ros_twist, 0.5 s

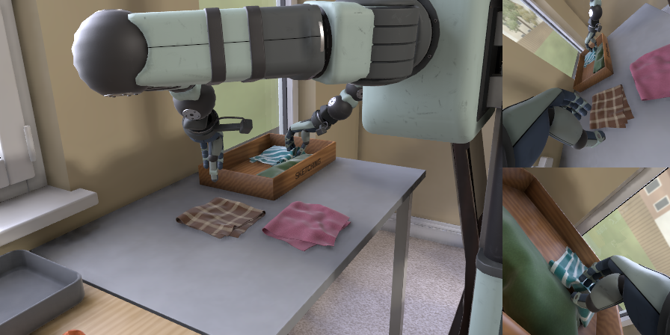R 550 -437 790, 28 -1 -96, 96 0 28, 20, tips 13 23 104, 18 56 105, 3 56 106, -11 56 102. L 428 94 912, 5 -8 -100, -54 84 -9, 40, tips 12 -13 104, 18 -66 105, 3 -65 106, -10 -66 102. Base. Camera -142 781 1223, 54 -77 -33, -83 -56 -4

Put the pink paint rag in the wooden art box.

right_twist: {linear: {x: -0.026, y: -0.001, z: 0.044}, angular: {x: 0.01, y: 0.18, z: -0.01}}
right_gripper: {position: 0.029}
right_thumb: {thumb_x: 0.000, thumb_y: 0.000, thumb_z: 0.000}
right_index: {index_x: 0.000, index_y: 0.002, index_z: 0.000}
right_middle: {middle_x: 0.000, middle_y: 0.002, middle_z: 0.000}
right_ring: {ring_x: 0.000, ring_y: 0.003, ring_z: 0.000}
left_twist: {linear: {x: 0.000, y: 0.000, z: 0.000}, angular: {x: 0.00, y: 0.00, z: 0.00}}
left_gripper: {position: 0.040}
left_thumb: {thumb_x: 0.000, thumb_y: 0.000, thumb_z: 0.000}
left_index: {index_x: 0.000, index_y: 0.000, index_z: 0.000}
left_middle: {middle_x: 0.000, middle_y: 0.000, middle_z: 0.000}
left_ring: {ring_x: 0.000, ring_y: 0.000, ring_z: 0.000}
cmd_vel: {linear: {x: 0.000, y: 0.000}, angular: {z: 0.000}}
